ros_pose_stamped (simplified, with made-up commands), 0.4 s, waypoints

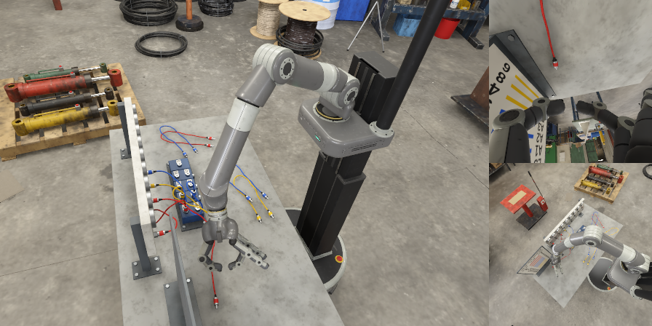R 624 377 1007, 3 55 -83, -95 27 15, 17, tips 0 -21 158, 30 125 157, 0 19 160, -30 125 157. Base. Camera 836 868 1989, -32 -65 -69, -93 37 8
pose: {position: {x: 0.6244, y: 0.3771, z: 1.0070}, orientation: {x: -0.559, y: 0.777, z: 0.227, w: 0.180}}
gripper: {position: 0.0175}
thumb: {thumb_x: 0.0000, thumb_y: -0.0213, thumb_z: 0.1576}
index: {index_x: 0.0303, index_y: 0.1245, index_z: 0.1571}
middle: {middle_x: 0.0000, middle_y: 0.0194, middle_z: 0.1598}
ring: {ring_x: -0.0303, ring_y: 0.1248, ring_z: 0.1570}
base: {forward: 0.0000, left: 0.0000, turn_left: 0.000}

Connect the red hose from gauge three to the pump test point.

pose: {position: {x: 0.6550, y: 0.3924, z: 0.8856}, orientation: {x: -0.605, y: 0.744, z: 0.229, w: 0.167}}
gripper: {position: 0.0178}
index: {index_x: 0.0303, index_y: 0.1245, index_z: 0.1565}
middle: {middle_x: 0.0000, middle_y: 0.0195, middle_z: 0.1596}
ring: {ring_x: -0.0303, ring_y: 0.1249, ring_z: 0.1571}
base: {forward: -0.0001, left: 0.0000, turn_left: 0.000}
